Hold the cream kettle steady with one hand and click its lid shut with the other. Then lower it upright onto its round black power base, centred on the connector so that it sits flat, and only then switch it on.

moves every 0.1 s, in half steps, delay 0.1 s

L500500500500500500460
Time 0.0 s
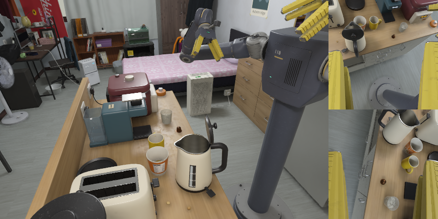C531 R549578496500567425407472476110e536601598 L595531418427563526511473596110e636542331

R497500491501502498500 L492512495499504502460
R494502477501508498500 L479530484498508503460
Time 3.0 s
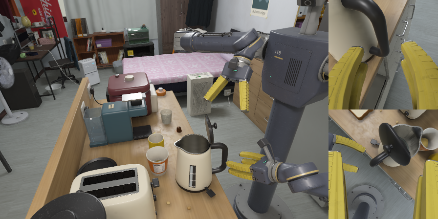C531 R549596409463582456423500564110e521560504 L561648391448546573581500558056e676635334

R499506483506500494460 L489516517
R500512474510500492500 L485524524
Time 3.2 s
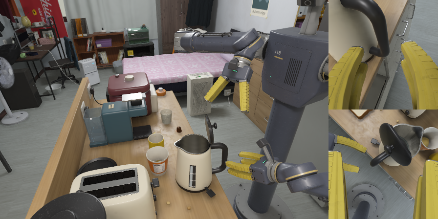C531 R549596408464583457423500564107e522559503 L561649392448546572582500558056e675636335

R500514467512500489460 L483526527
R503516459513498487460 L483524527
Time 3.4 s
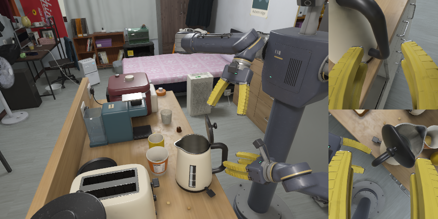C531 R549597405467586461423500564084e523560501 L559652395449546573582500558056e674638336

R501518458516500486460 L482522524
R501518462515500488460 L482520524
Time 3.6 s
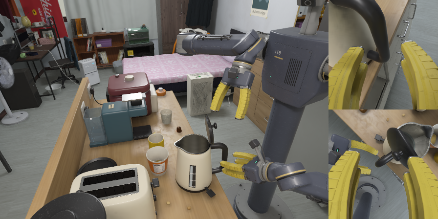C531 R549600399472590467423500564071e525560493 L556655398449546573582500558056e670641338

R500514467511500490460 L485516524
R501510477507500493460 L485512524
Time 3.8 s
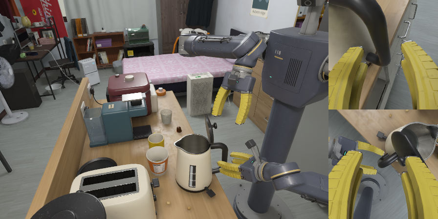C531 R550601396475592470423500564059e526560491 L555656400448546573582500558056e669642339

R501506484506500494460 L488510518
R501502491502500497461
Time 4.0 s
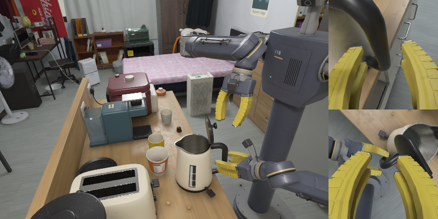C531 R550602394477594473423500564032e528561488 L554657403449546573582500558056e667643340

R499500497500500500500 L498502503
hold
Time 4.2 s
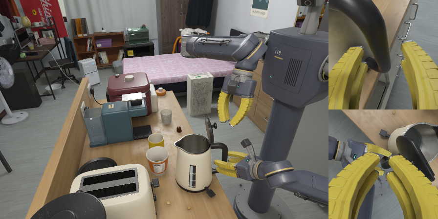C531 R550602393478594474423500564005e529560487 L553658403448546572581500558056e667644341

hold
R500508500 L500500500500500500460
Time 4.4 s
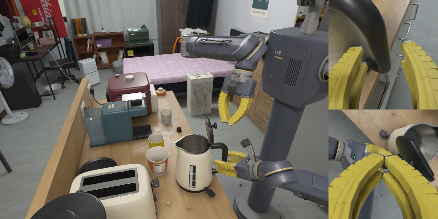C531 R550602393478594474423500564000e529560487 L553658403448546572581500558056e666644341

R500516500 L500500500500500500460
R500520500 L500500500500500500460
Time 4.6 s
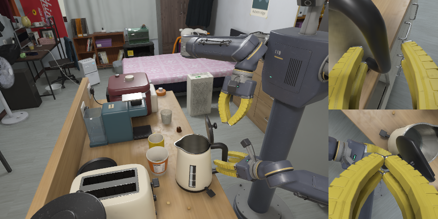C531 R550604393478594474423500564000e528562487 L553658403448546572581500558056e666644341

R500520500
R500518500
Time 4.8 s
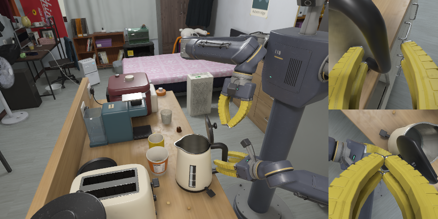C531 R550606393478594474423500564000e528563487 L553658403448546572581500558046e666644341

R496514500 L500500500500500500460
R478512500 L500500500500500500466
